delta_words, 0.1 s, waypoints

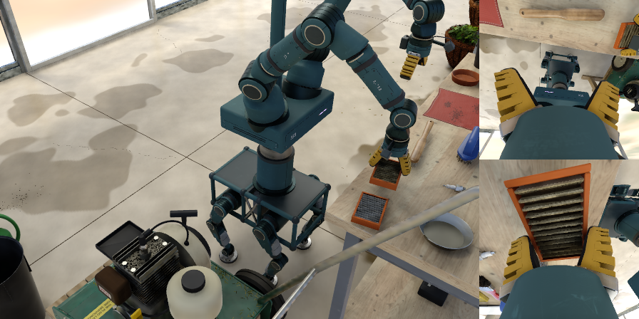R 459 862 1051, 0 100 0, -89 -1 45, 70. L 553 651 1281, 0 100 0, -63 0 -78, 87. Camera 1819, -1 62 79, 100 1 0

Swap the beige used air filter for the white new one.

R right 7 down 8 away 1 tipaway 0 close 9 L left 1 open 1
